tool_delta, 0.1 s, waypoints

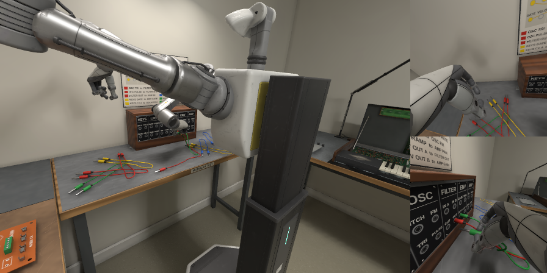R -147 357 1092, -20 83 52, 73 -22 64, 0, tips 18 40 122, 19 62 123, 7 49 68, -11 46 60. L -398 118 780, 9 96 25, 93 0 -36, 5, tips 17 -35 122, 19 -66 123, 7 -47 80, -11 -43 71. Base. Camera 451, 2 32 95, 100 -6 0

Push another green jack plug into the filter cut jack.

R511503521499499501500t503526487i505476485m500500500r500499501 L500499500500500499499t500499500i500501500m500500500r500500500 B500500500
